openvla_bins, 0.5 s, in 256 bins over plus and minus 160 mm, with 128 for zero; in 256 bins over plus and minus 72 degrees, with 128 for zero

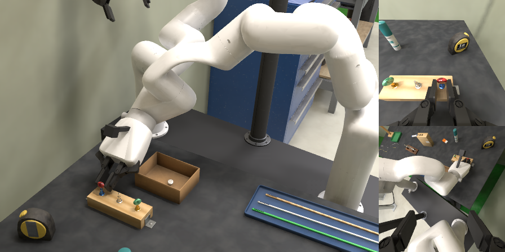R -153 -294 1100, 32 95 -1, -93 32 15, 89. L -192 124 1031, -43 82 -37, -88 -29 37, 18. Camera 740, 4 -83 -55

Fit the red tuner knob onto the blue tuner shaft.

128 128 128 128 128 128 255 128 126 126 148 135 120 1
